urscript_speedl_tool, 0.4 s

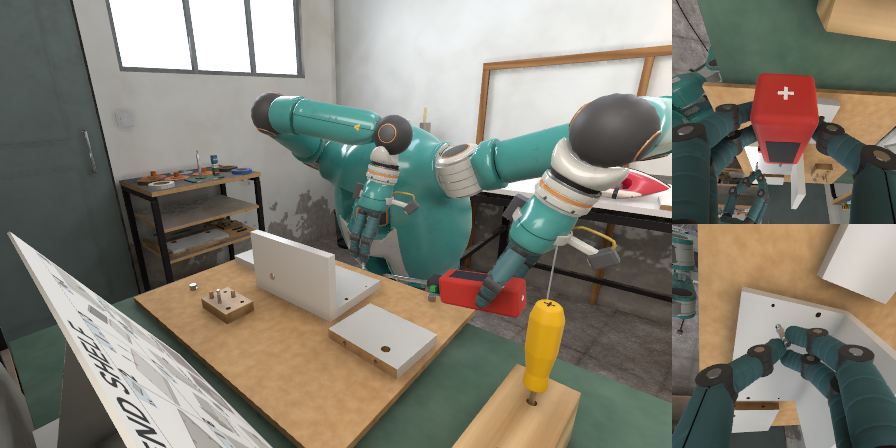R 44 284 655, -25 97 -7, -36 -16 -92, 0, tips 0 -7 145, 12 9 147, -12 4 145. L 207 248 431, -30 91 27, -67 1 -74, 35, tips 0 26 144, 12 -26 146, -12 -26 146. Base. Camera 391, -1 32 95, 100 3 0

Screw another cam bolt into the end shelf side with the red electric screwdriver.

speedl(in_tool([0.017, -0.013, 0.051, -0.02, 0.01, -0.08]), a=5) # right
rq_move(255) # right
set_thumb([0.000, 0.000, 0.000]) # right
set_index([0.000, 0.000, 0.000]) # right
set_middle([0.000, 0.000, 0.000]) # right
speedl(in_tool([0.000, 0.000, 0.000, 0.00, 0.00, 0.00]), a=5) # left
rq_move(213) # left
set_thumb([0.000, 0.000, 0.000]) # left
set_index([0.000, 0.000, 0.000]) # left
set_middle([0.000, 0.000, 0.000]) # left
set_base([0.000, 0.000, 0.000])
